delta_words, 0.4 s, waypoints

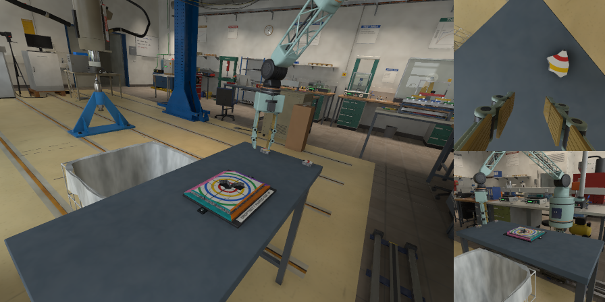R 204 331 956, 0 100 -2, 100 1 8, 56. Camera 1258, 4 37 93, 100 -9 0

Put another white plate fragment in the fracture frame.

R right 43 down 16 away 86 tipaway 1 ccw 17
